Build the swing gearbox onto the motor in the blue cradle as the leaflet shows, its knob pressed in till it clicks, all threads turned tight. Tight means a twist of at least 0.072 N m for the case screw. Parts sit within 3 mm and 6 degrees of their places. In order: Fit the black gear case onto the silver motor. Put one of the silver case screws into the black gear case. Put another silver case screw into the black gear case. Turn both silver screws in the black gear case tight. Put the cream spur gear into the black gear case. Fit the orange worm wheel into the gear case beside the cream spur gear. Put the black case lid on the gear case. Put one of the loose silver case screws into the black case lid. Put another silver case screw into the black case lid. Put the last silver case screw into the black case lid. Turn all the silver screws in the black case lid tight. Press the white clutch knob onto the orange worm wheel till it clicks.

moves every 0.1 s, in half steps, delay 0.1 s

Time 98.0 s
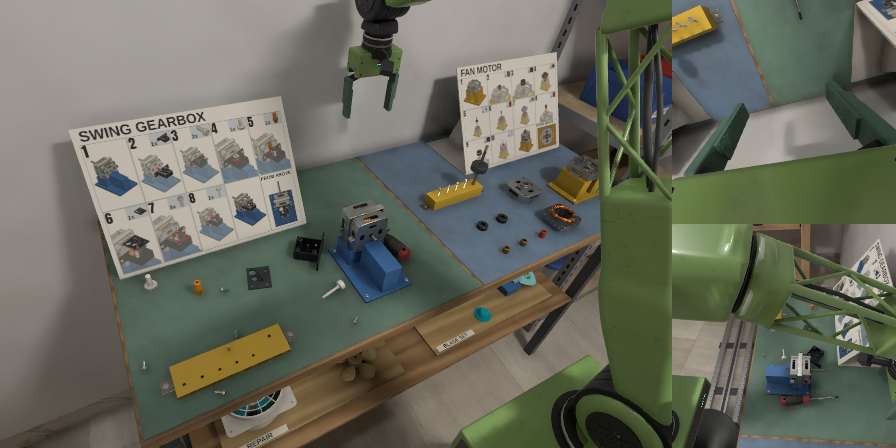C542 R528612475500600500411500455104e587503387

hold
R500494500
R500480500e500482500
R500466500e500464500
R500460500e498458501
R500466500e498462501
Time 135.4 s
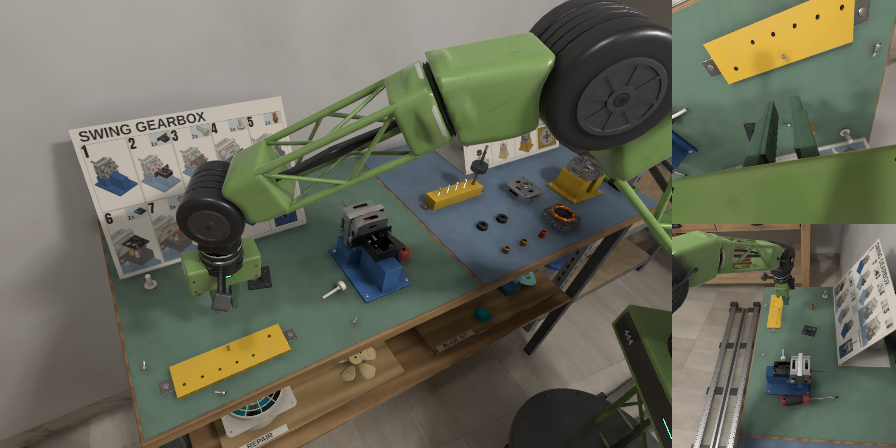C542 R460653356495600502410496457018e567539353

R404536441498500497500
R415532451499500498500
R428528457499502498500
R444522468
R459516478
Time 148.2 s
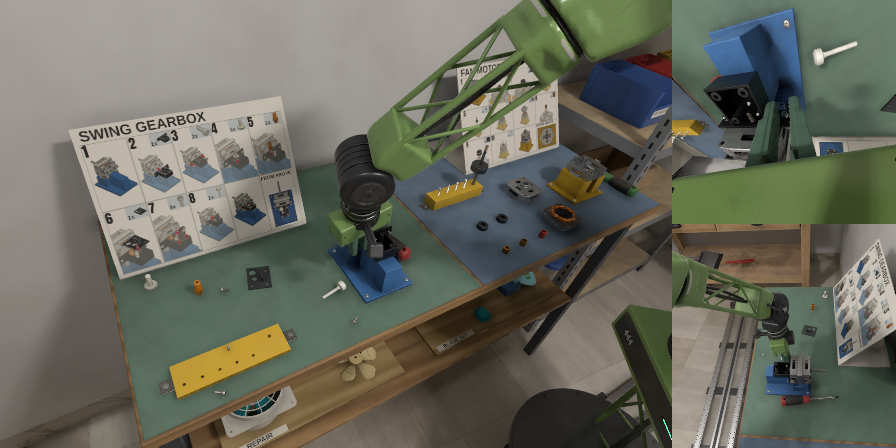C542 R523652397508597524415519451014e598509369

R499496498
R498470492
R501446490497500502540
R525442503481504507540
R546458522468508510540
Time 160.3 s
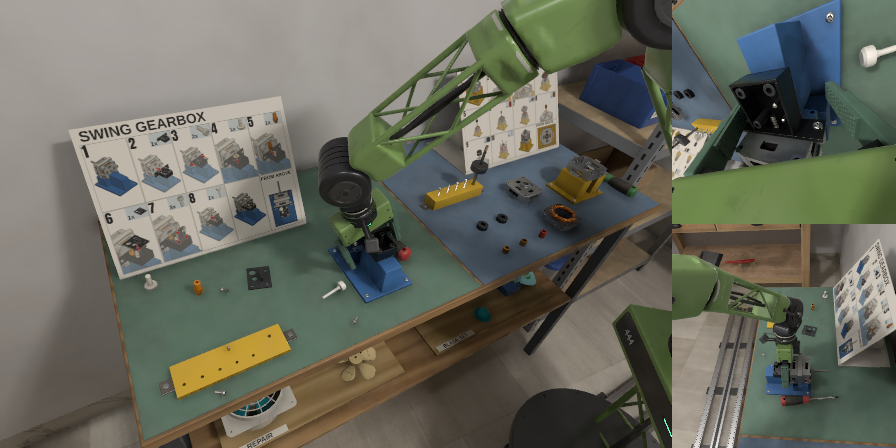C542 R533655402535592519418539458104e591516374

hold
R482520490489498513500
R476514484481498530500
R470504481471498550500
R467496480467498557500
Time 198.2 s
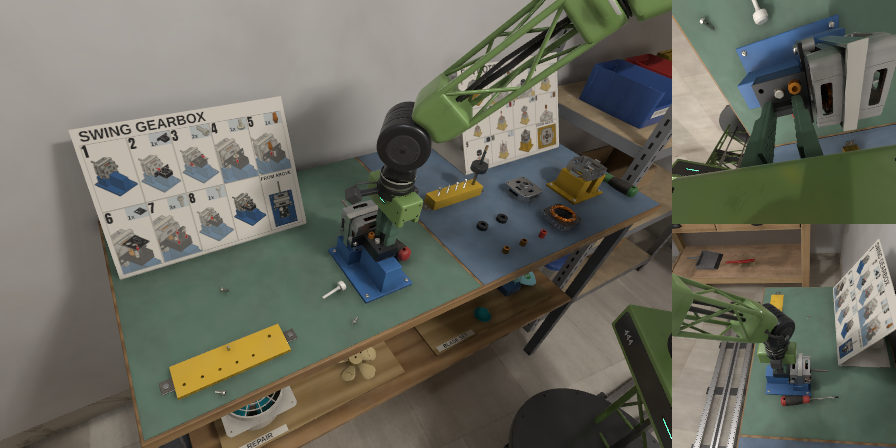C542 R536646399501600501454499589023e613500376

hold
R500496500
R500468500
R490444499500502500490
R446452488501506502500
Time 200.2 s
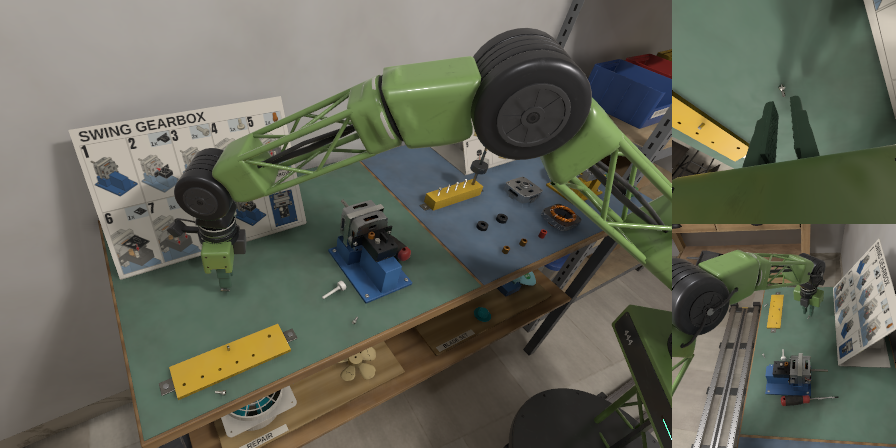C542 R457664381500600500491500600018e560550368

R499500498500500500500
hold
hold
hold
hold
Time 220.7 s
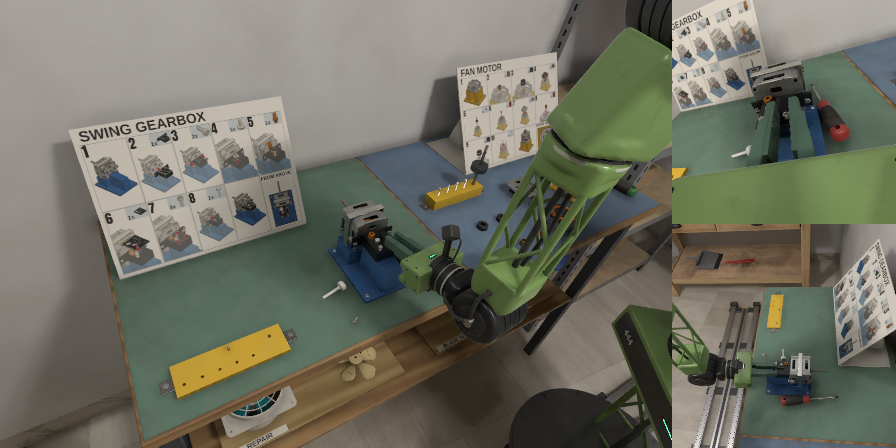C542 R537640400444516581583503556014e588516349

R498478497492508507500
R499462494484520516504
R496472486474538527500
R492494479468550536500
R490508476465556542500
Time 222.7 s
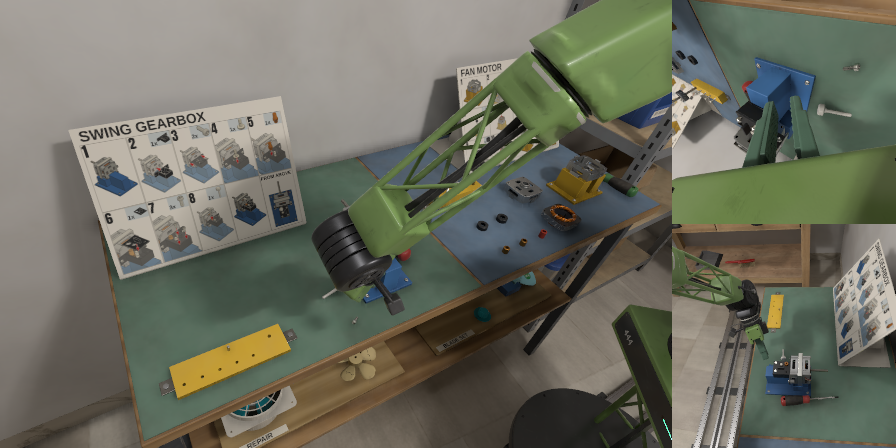C542 R531652379529584546435553445018e591514350

R485526474483578543500
R482526474484580540500
R481526472483580538500
R478528471482580536500
R478528471482574532500
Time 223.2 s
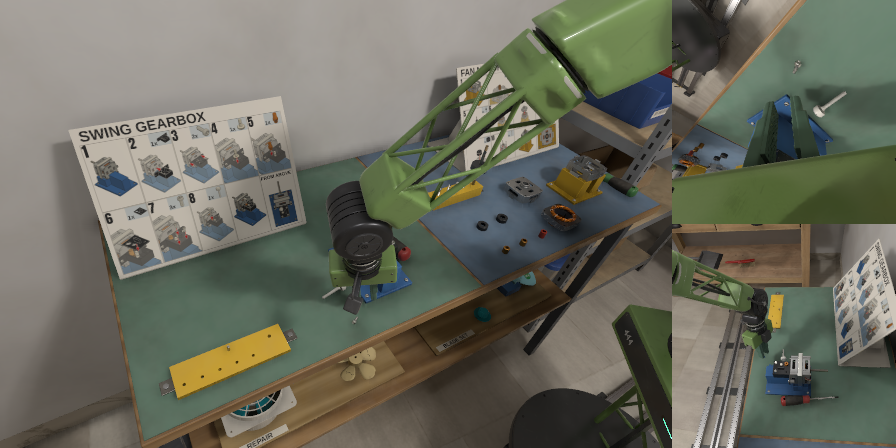C542 R526659371516598515401515507018e593512357

R477528474483564526500
R488518484490538515500
R497506495
R502500499498500501500
hold
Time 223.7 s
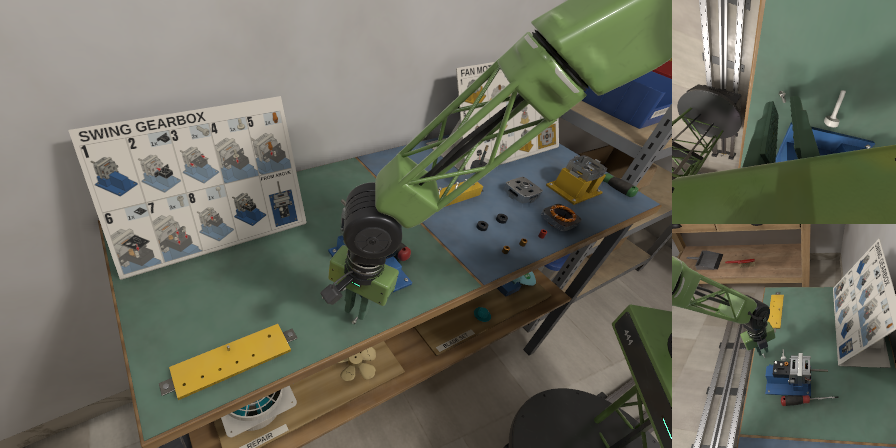C542 R522665366500600500414500550018e594511360

hold
hold
hold
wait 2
R493516488500502500500
R488530479500506500500
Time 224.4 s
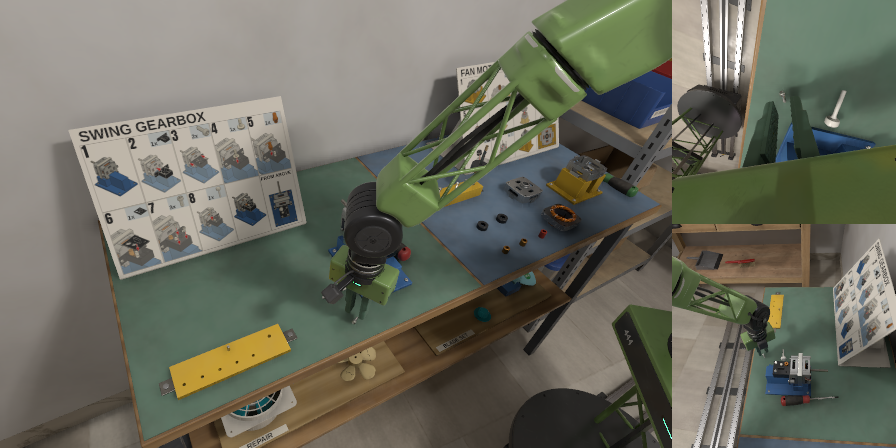C542 R522665366500600500413500550018e594511360

R490534483500506500500
R498526492
R501520497500502500500
R499516498
R500506500
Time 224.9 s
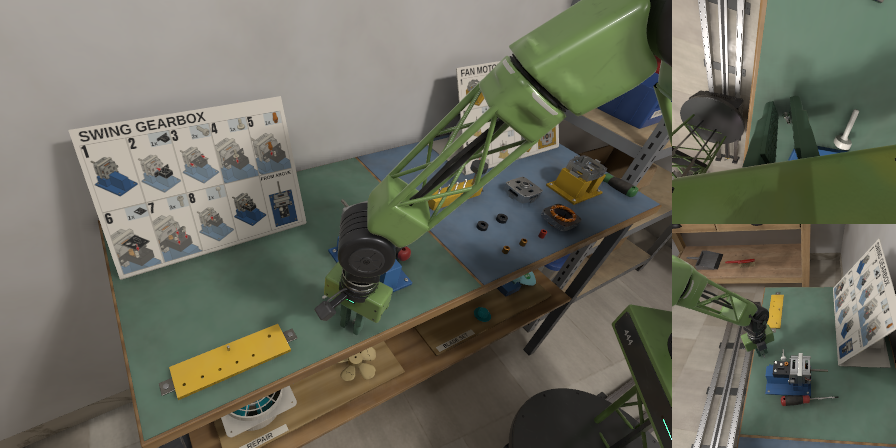C542 R520672363500600500415500553018e589516358

R500506500500500500482
hold
hold
hold
hold
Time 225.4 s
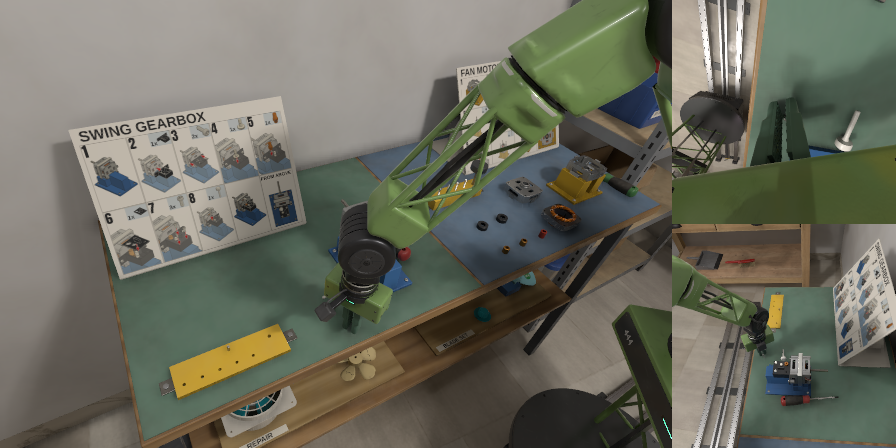C542 R520673363500600500415500553008e588516358

hold
R500490500
R500466500
R501458502
R501478502
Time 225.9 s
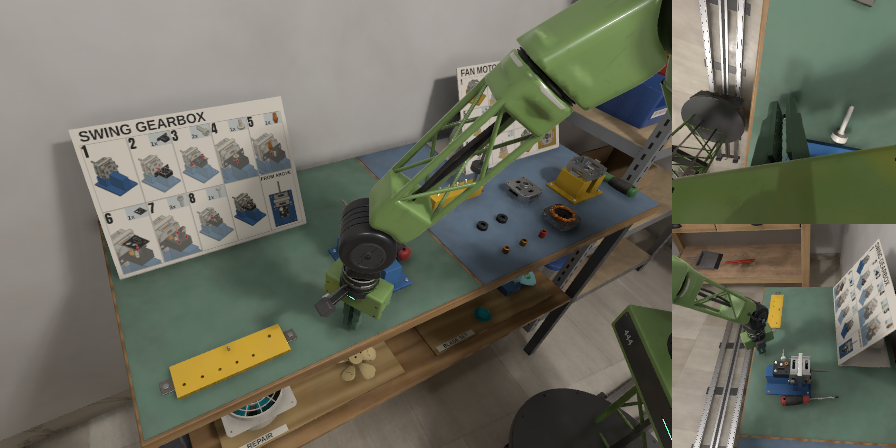C542 R520668363500600500415500553007e590514358

hold
hold
hold
R509480515505468490500
R520462533511436479500
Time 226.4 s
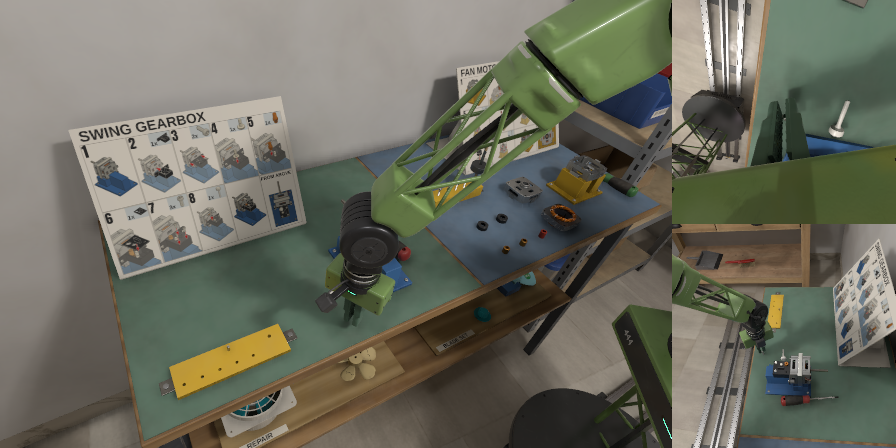C542 R521666363501600501414501551007e592513358

R523456538514420473500
R520462537515414467500
R518466534514414466500
R518468534513414464500
R517468532513416460500
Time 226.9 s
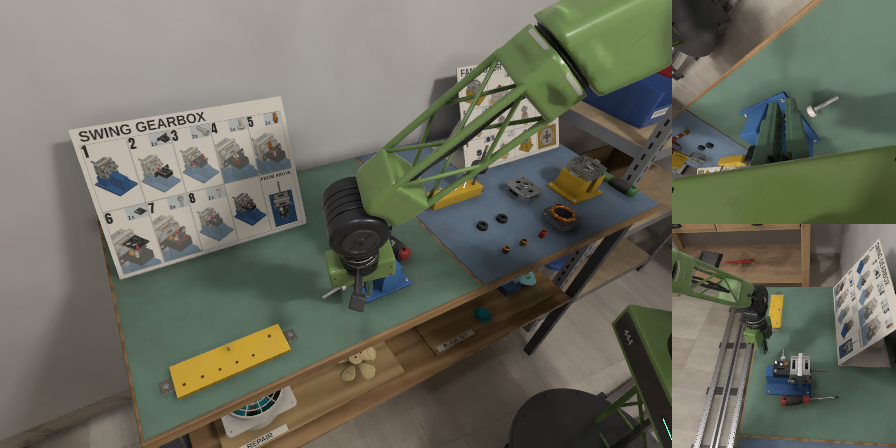C542 R526655373520596521406525477007e593511356

R514468531511418456500
R511468531510418454500
R511468531512420453500
R511468531512424451500
R510468532513426448500
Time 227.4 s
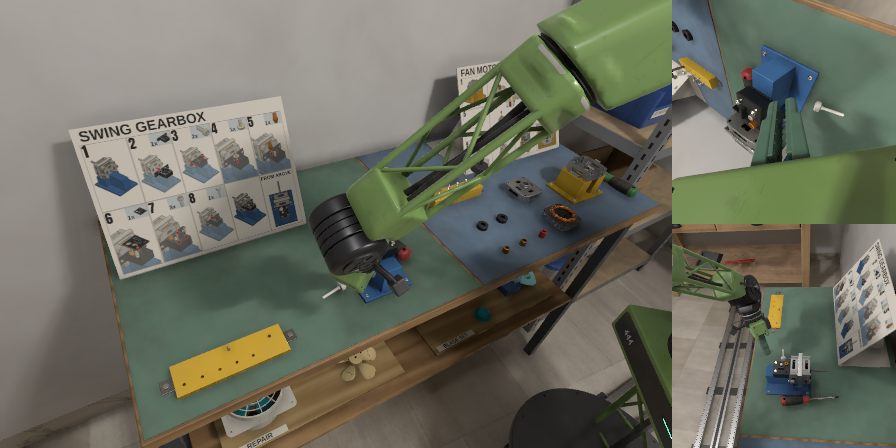C542 R530646382530581551465559427007e592512351

R510468532512428446500
R510470532514430445500
R508470533517434443500
R506470534518436440500
R507472535520438439500
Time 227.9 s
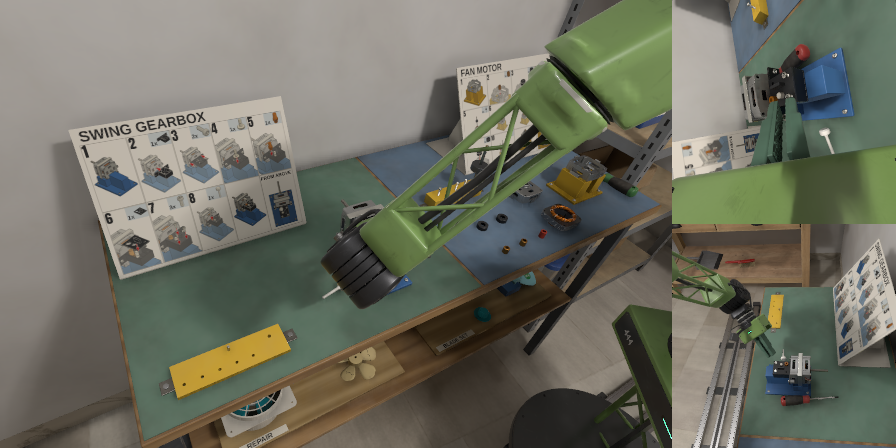C542 R532638391523557579547564440007e592513346

R508474537520442439500
R509480539522446440500
R510486543527448440500
R510496548529450439500
R507504547527456444500
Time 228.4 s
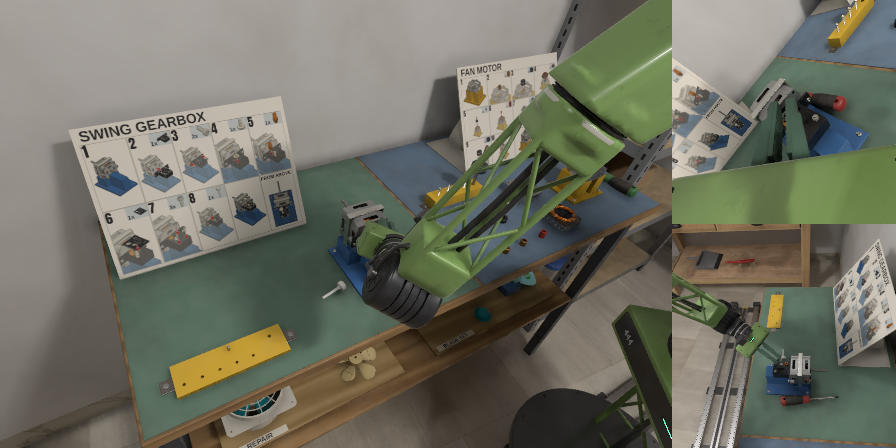C542 R535632402501530595596527490007e592513345

R503516536520470463500
R498524520512486481500
R496518509505494492500
hold
R502498499500500500500
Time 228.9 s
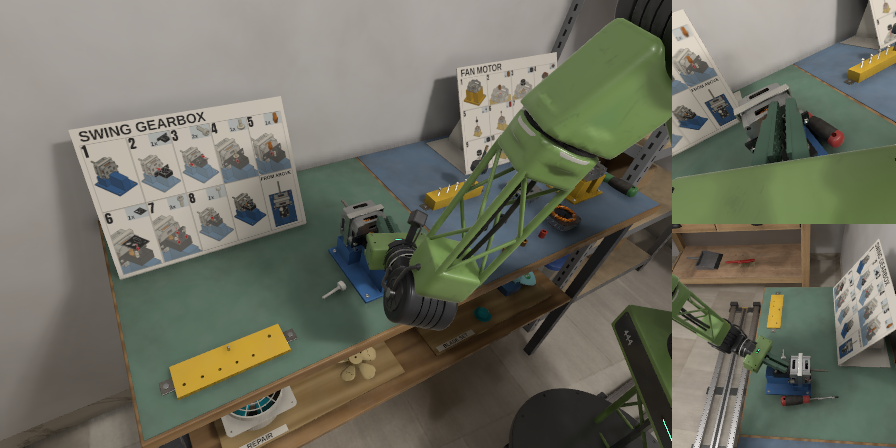C542 R535636409488519597599501512007e587517348

hold
hold
hold
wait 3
R500504500
R500508500503500501500
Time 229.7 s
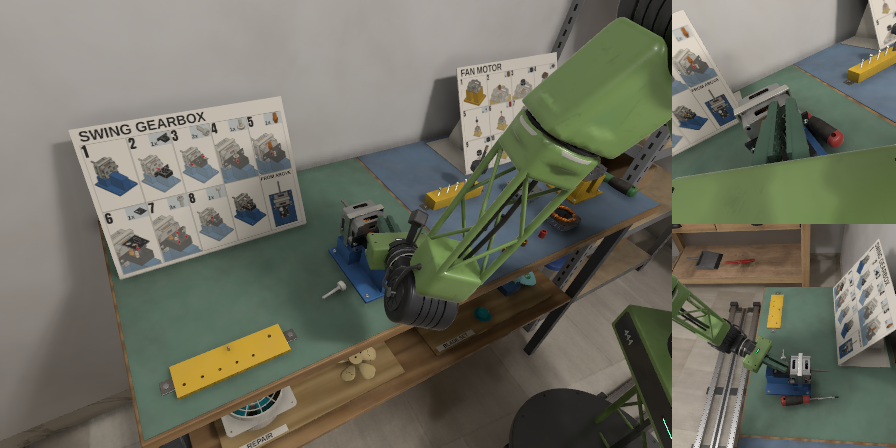C542 R535636409489519598599501511007e587517348

R500510500
R500510500
R501508502501500502500
R498508501
hold
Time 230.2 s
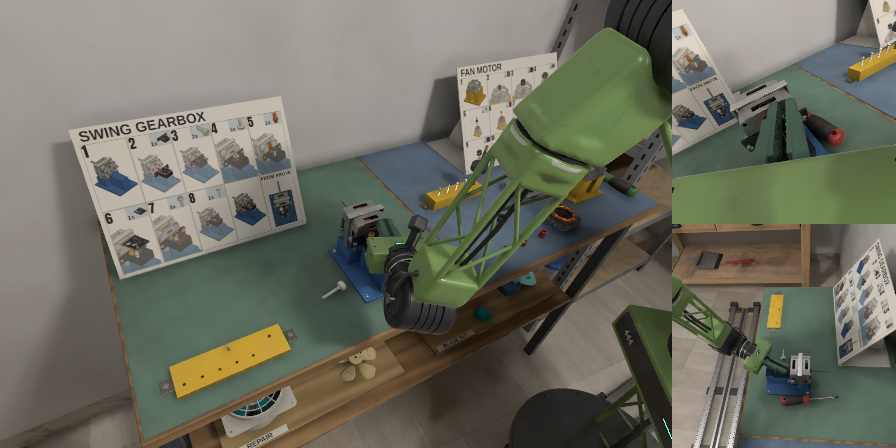C542 R535638409488517598599502511007e584519348

R498508501500500500500
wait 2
R498506501
hold
R500504500
R499504498
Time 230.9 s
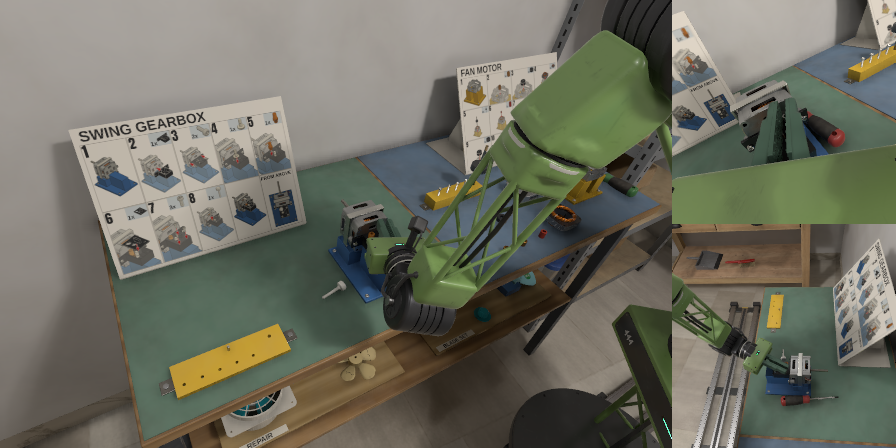C542 R535638409488516598599502511007e584520348

hold
R497504499
R496504500
hold
R497504502
R499504503
hold
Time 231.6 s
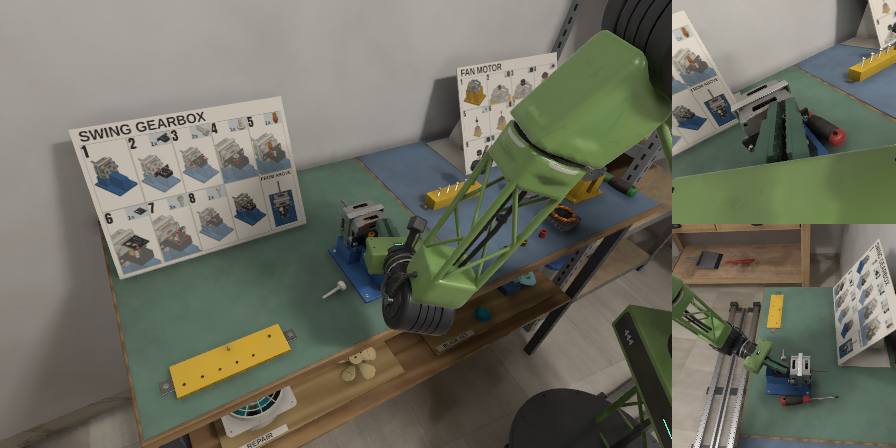C542 R535638409488516598599502511007e584520348

R502504503
R503504501
hold
R501504497
R501504497
hold
R500504500
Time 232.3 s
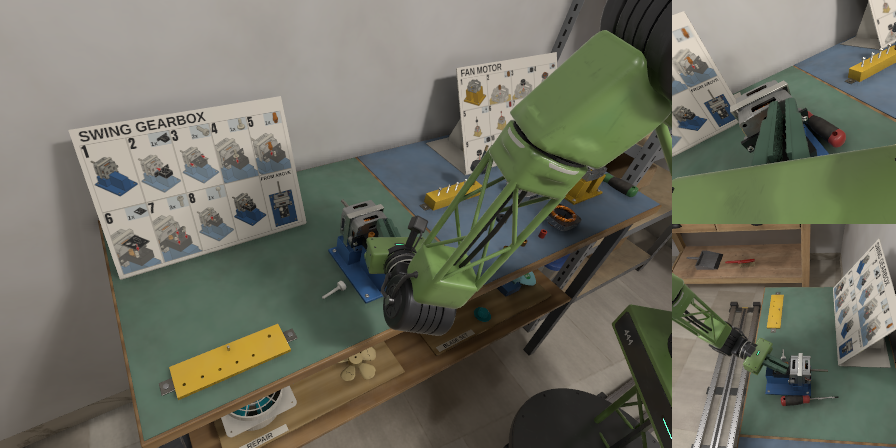C542 R535638409488516598599503511007e584520348

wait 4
R501504497
R501504495
R500504496
R498504497
R496504498
R495504499
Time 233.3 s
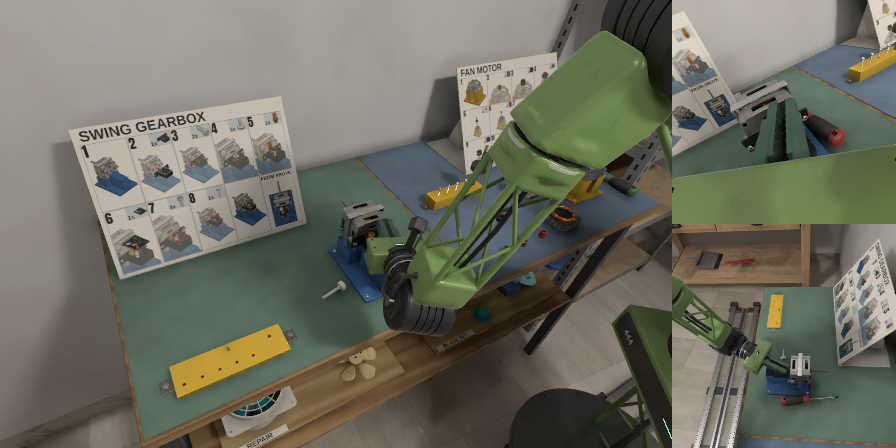C542 R535638409489516598599502511007e584520348

R496504500
R498504504
R499504505
R500504504
R502504503
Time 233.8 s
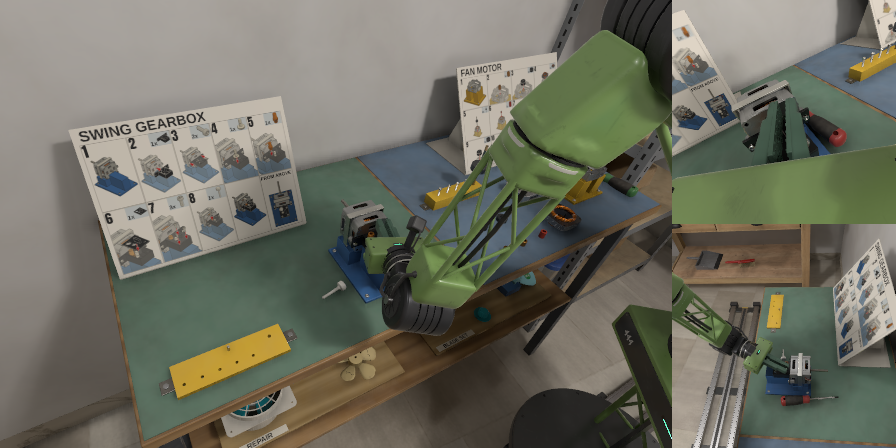C542 R534638409488516598599502511007e584520348

R505504504
R505504501
hold
R502500496
R502500496
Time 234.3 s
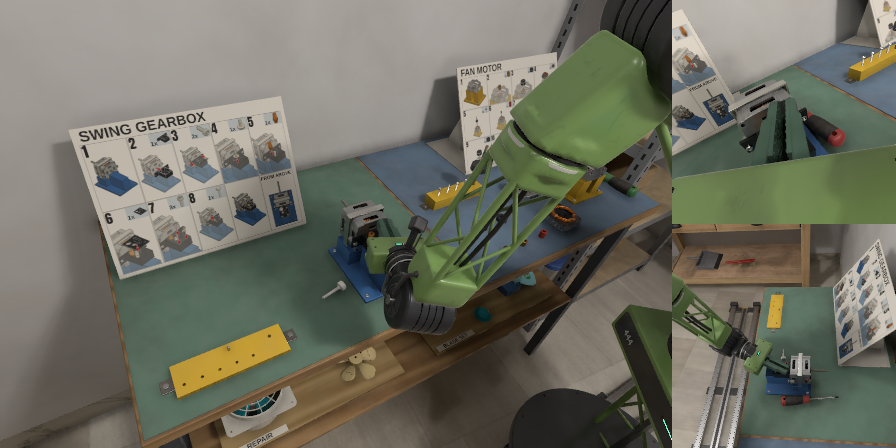C542 R535638410488516598599503512007e584520348

R501500495
hold
R498500497
R497500499
hold
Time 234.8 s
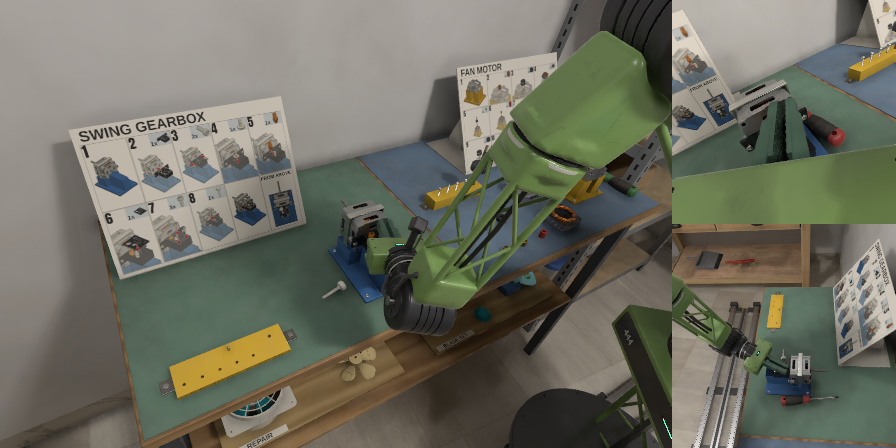C542 R535638409488516598599502511007e584520348

hold
R500502500
R500504500
hold
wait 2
R500502500500500500510
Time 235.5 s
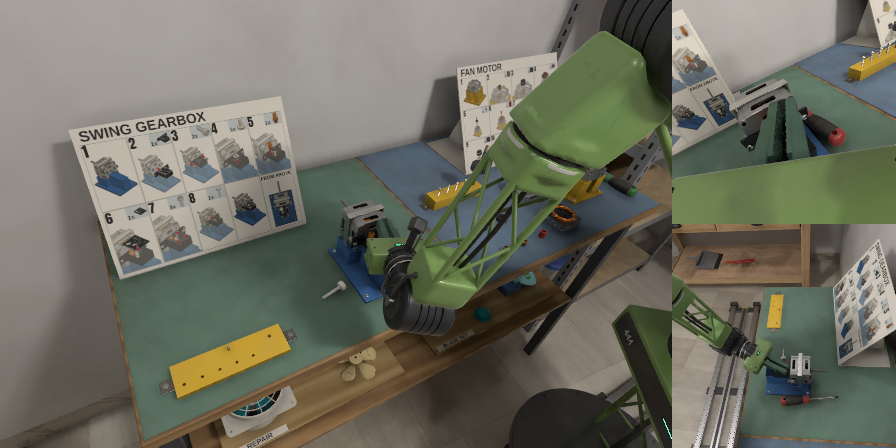C542 R535638409488516598599503511007e583520348

R500502500500500500507
hold
hold
R497498499500498500500
R493476497504490500500
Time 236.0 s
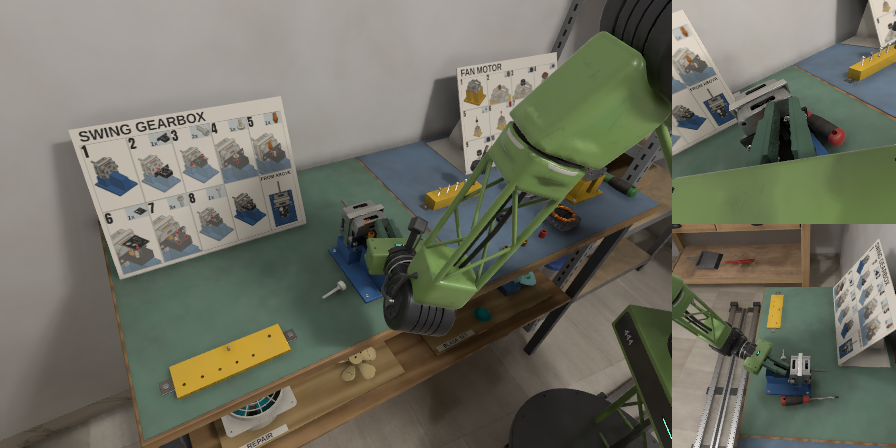C542 R535638409488516598599503512014e583520348

R489458493510478501534
R484480489518462503500
R476518484524450504500
R479536485518460503500
R492530491508480502500
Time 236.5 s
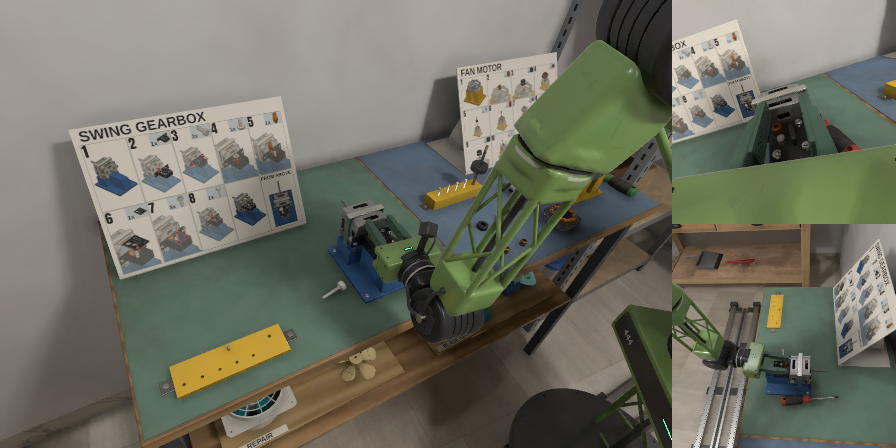C542 R530636406459502591591501541044e583521349

R498520497
hold
hold
hold
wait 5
R493502500502500499496
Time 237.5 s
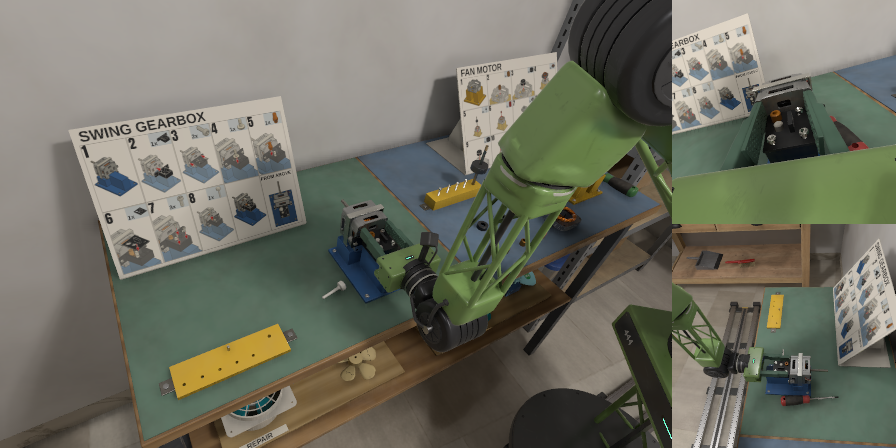C542 R530639406454500589589500546048e578525349

R488502496
R499502479
R511502463
R517500450
R521500453
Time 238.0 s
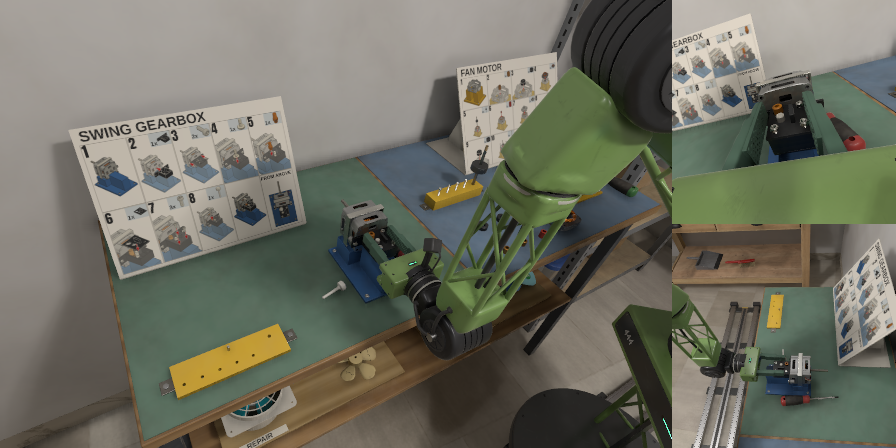C542 R531640401454500589589499546046e578526347

R523500472
R521502499
R505500525
R487500540
R480500549
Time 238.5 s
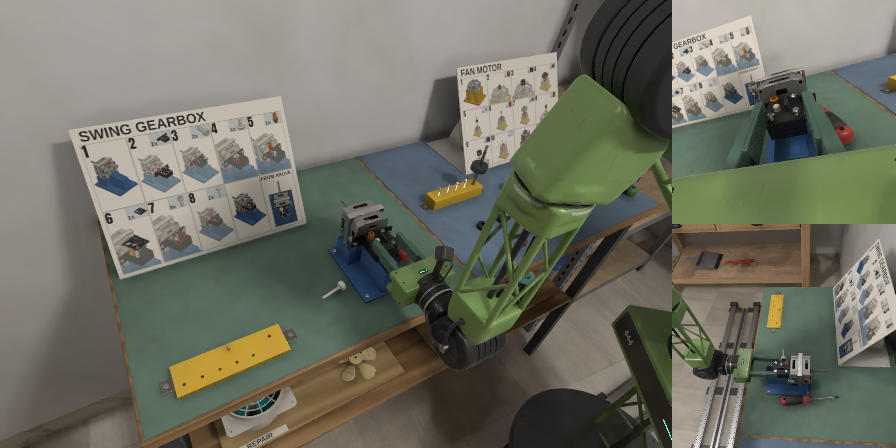C542 R534640399454500589589500546045e579525343

R479500547
R475500532
R475504508
R493502476
R511502463
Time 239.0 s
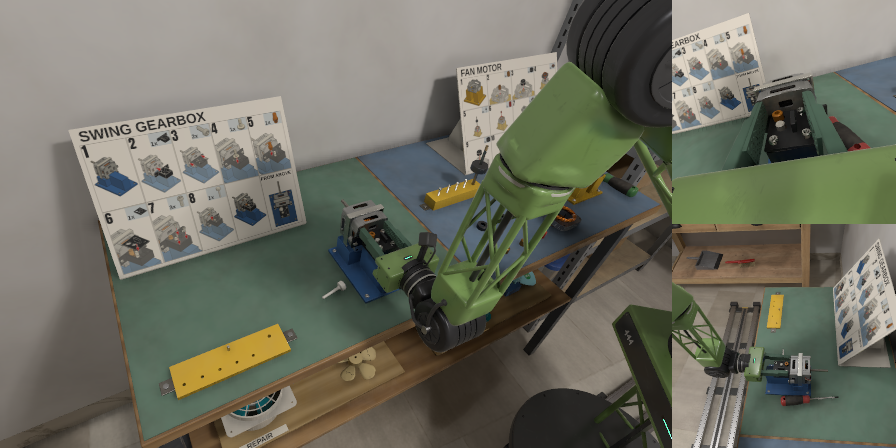C542 R529640405454500589589500546046e578526350

R519500449
R522500452
R522500471
R522500498
R505500525
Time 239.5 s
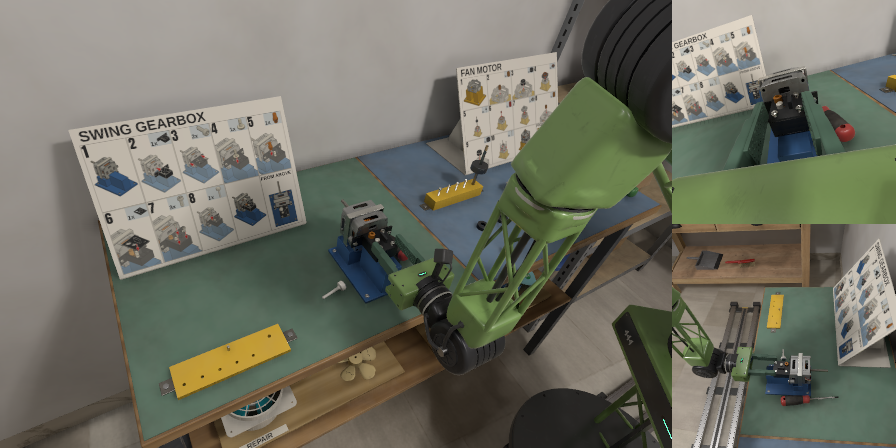C542 R535640396454500589589500546044e579525341

R487500540
R481500551
R479500547
R476502531
R475502505
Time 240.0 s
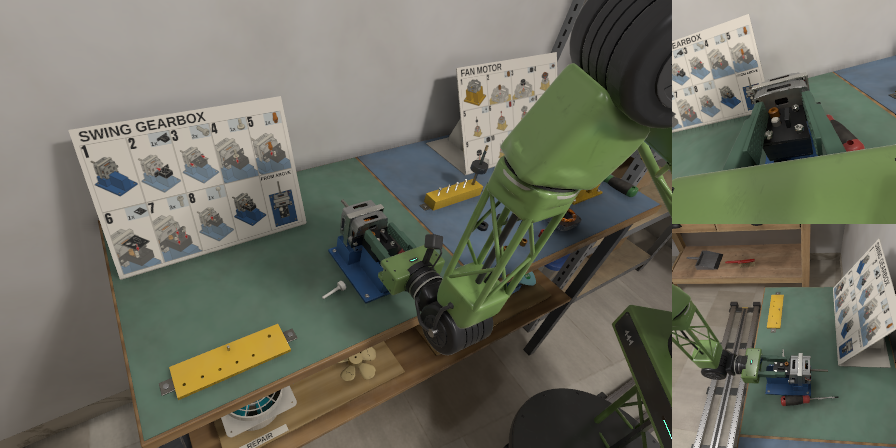C542 R531640406454500589589500546045e578525349

R493502476
R511502461
R519500449
R521500453
R523500472
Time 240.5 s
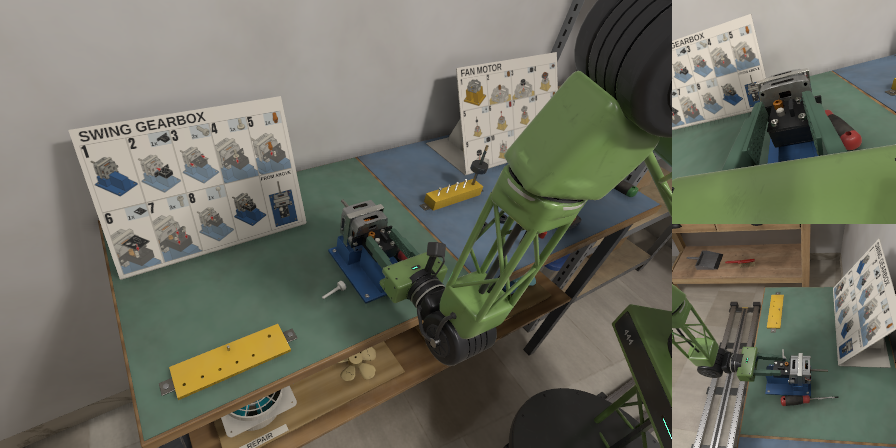C542 R533640399454500589589499546046e578526345

R522500498
R505500525
R490500541
R480500549
R479500547
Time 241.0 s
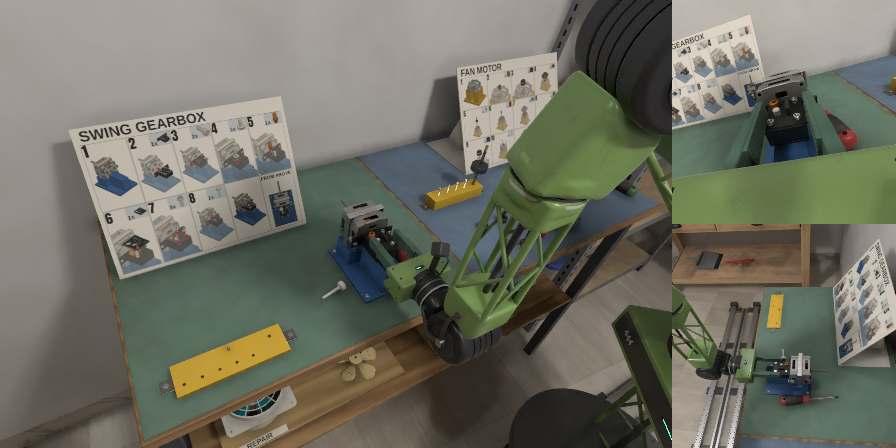C542 R533640401454500589589500546046e578525345

R478500525
R478500499
R493500476
R511500461
R519500449
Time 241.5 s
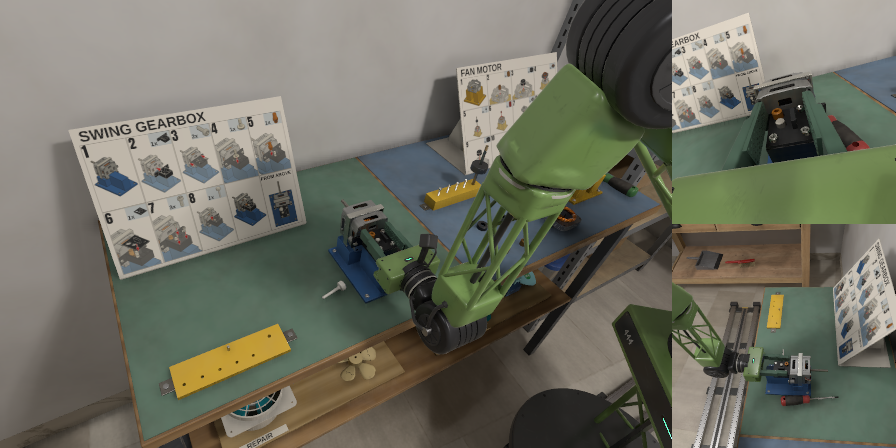C542 R530640404454500589589500546046e578526349

R521500453
R521500473
R521500497
R507500524
R487500540
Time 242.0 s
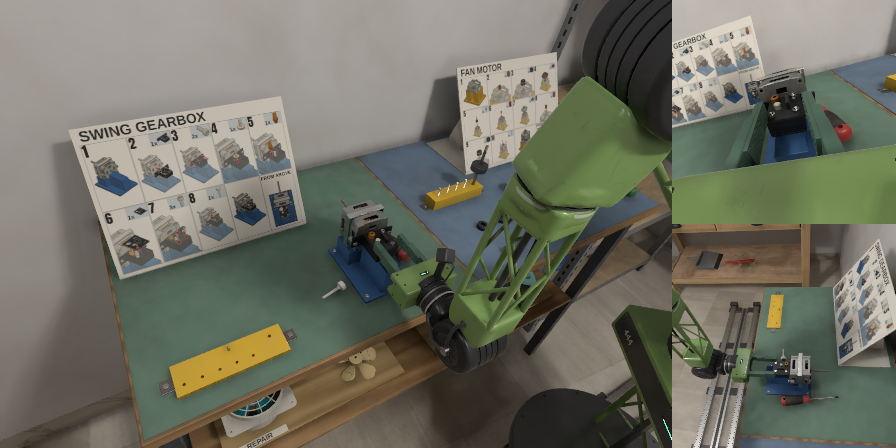C542 R535640397454500589589500546045e579525341

R480500552
R479500547
R483500526500500500500
R487500505500496500523
R495500496
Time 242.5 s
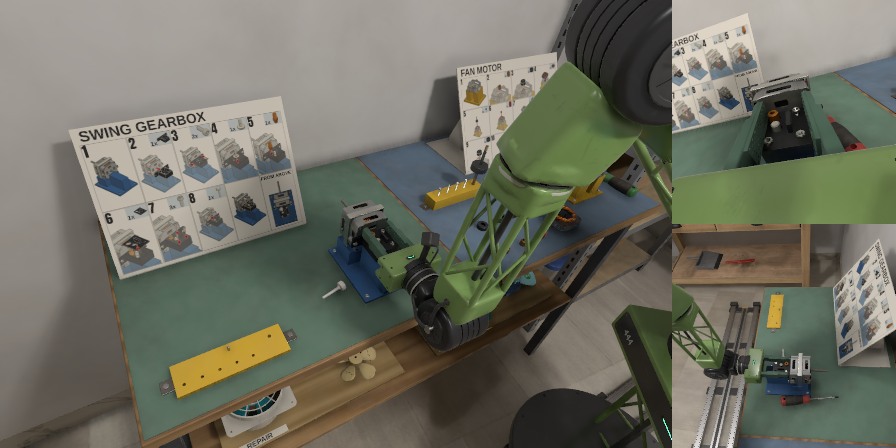C542 R530640406453500589589500547044e578526350

R508500493500500500540
R521500485500502500531
R532500479500502500533
R535500477500502500500
R533500478500504500500
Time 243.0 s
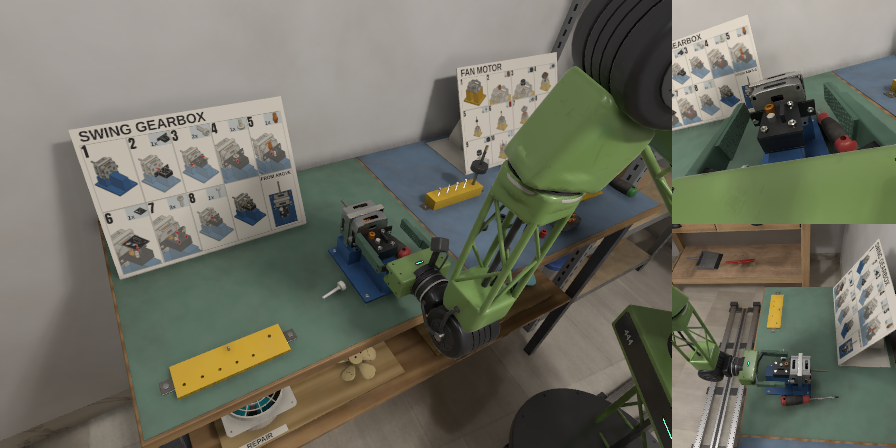C542 R535640402453500589589500547104e578525347

R534500479
R533500480500502500500
R524500490
R513500499500502500500
R507500503
